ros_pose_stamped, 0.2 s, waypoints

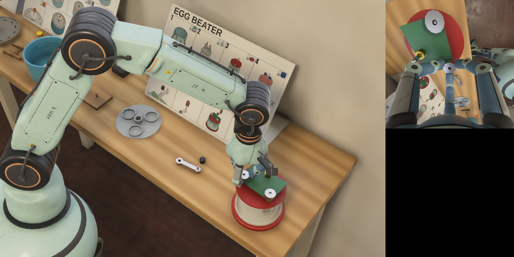R 287 -393 141, 0 0 -100, -68 74 0, 21, tips 0 -19 145, 16 10 144, -16 9 144. Base. Camera -356 -758 1170, 50 41 -76, 63 -78 0
pose: {position: {x: 0.2873, y: -0.3929, z: 0.1412}, orientation: {x: -0.363, y: 0.932, z: 0.000, w: 0.000}}
gripper: {position: 0.0215}
thumb: {thumb_x: 0.0000, thumb_y: -0.0195, thumb_z: 0.1447}
index: {index_x: 0.0158, index_y: 0.0097, index_z: 0.1445}
middle: {middle_x: -0.0158, middle_y: 0.0091, middle_z: 0.1444}
base: {forward: 0.0000, left: 0.0000, turn_left: 0.000}

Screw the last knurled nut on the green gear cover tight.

pose: {position: {x: 0.2880, y: -0.3936, z: 0.1400}, orientation: {x: -0.366, y: 0.931, z: 0.000, w: 0.000}}
gripper: {position: 0.0260}
thumb: {thumb_x: 0.0000, thumb_y: -0.0216, thumb_z: 0.1444}
index: {index_x: 0.0171, index_y: 0.0115, index_z: 0.1443}
middle: {middle_x: -0.0170, middle_y: 0.0098, middle_z: 0.1441}
base: {forward: 0.0000, left: 0.0001, turn_left: 0.000}
